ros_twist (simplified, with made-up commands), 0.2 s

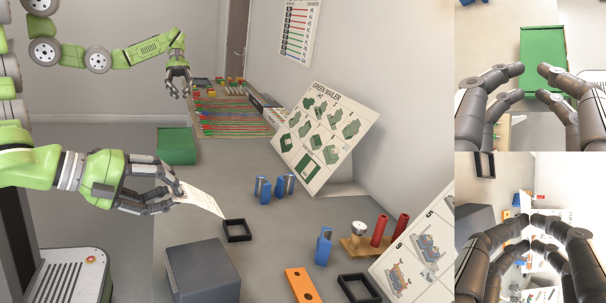R 507 -587 1052, 92 18 -35, 34 6 94, 0, tips 19 -7 147, 18 7 147, -18 7 147, -18 -7 147. L 547 110 1048, 7 -72 -69, -100 -1 -9, 13, tips 18 15 146, 18 -14 146, -18 -15 146, -18 15 146. Base. Camera 501 -1075 1353, 18 89 -41, 98 -17 7

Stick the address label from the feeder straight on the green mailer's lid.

right_twist: {linear: {x: 0.111, y: 0.220, z: -0.002}, angular: {x: -0.03, y: -0.02, z: -0.07}}
right_gripper: {position: 0.000}
right_thumb: {thumb_x: 0.000, thumb_y: 0.000, thumb_z: 0.000}
right_index: {index_x: 0.000, index_y: 0.000, index_z: 0.000}
right_middle: {middle_x: 0.000, middle_y: 0.000, middle_z: 0.000}
right_ring: {ring_x: 0.000, ring_y: 0.000, ring_z: 0.000}
left_twist: {linear: {x: 0.000, y: 0.000, z: 0.000}, angular: {x: 0.00, y: 0.00, z: 0.00}}
left_gripper: {position: 0.014}
left_thumb: {thumb_x: 0.000, thumb_y: 0.000, thumb_z: 0.000}
left_index: {index_x: 0.000, index_y: 0.000, index_z: 0.000}
left_middle: {middle_x: 0.000, middle_y: 0.000, middle_z: 0.000}
left_ring: {ring_x: 0.000, ring_y: 0.000, ring_z: 0.000}
cmd_vel: {linear: {x: 0.000, y: 0.000}, angular: {z: 0.00}}
